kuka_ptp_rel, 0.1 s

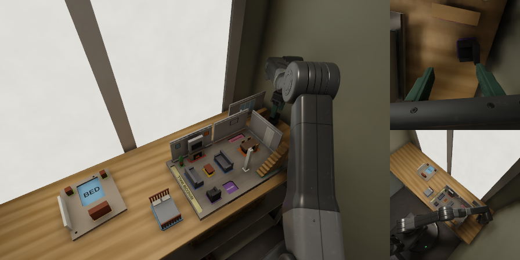R joints 40 65 38 0 77 -54, 556 -508 99, 0 1 -100, 23 -97 -1, 64. Torso joints 445. Base. Camera 123 221 731, 60 -38 -70, -55 -84 -2

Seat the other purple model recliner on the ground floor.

; hold
